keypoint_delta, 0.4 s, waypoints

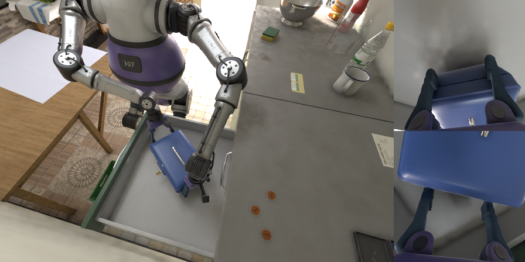R -134 742 458, 25 90 -36, -83 0 -56, 100. L 21 738 230, -1 100 1, -82 0 -57, 100. Camera 790, 3 82 57, 100 -3 0

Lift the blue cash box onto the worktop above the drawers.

R502452496502498495502498496 L495453503493501501501501506
